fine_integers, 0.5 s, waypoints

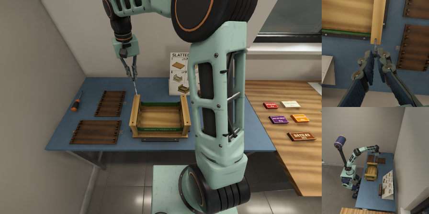R 490 277 294, 0 0 -100, -36 93 0, 9. Base. Head 0 53. Camera -5 135 688, 61 0 -79, 0 -100 0
49014,27725,29377,-5701,30885,51,912,0,0,0,5,9183

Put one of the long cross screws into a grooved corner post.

48988,27935,22141,-5832,30851,56,0,4,8,0,15,9179
